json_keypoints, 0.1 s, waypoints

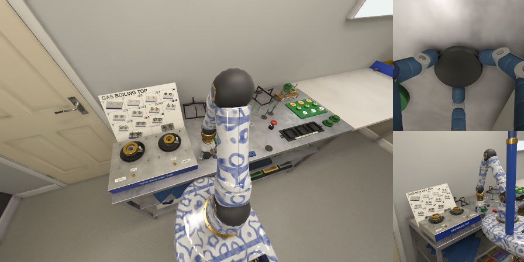R 382 -54 877, 0 0 -100, 40 92 0, 54, tips 0 -35 146, 30 18 146, -30 17 147. Base. Camera 13 128 1595, 61 -19 -77, -31 -95 0
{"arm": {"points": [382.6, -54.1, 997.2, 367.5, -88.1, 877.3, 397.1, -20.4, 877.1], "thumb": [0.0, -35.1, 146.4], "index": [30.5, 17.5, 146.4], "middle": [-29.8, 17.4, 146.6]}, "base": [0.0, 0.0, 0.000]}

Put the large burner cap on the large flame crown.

{"arm": {"points": [382.9, -54.4, 1005.4, 370.2, -81.1, 885.5, 394.4, -27.4, 885.4], "thumb": [0.0, -23.6, 143.6], "index": [16.0, 9.0, 141.7], "middle": [-15.7, 9.0, 141.8]}, "base": [0.0, 0.6, 0.000]}
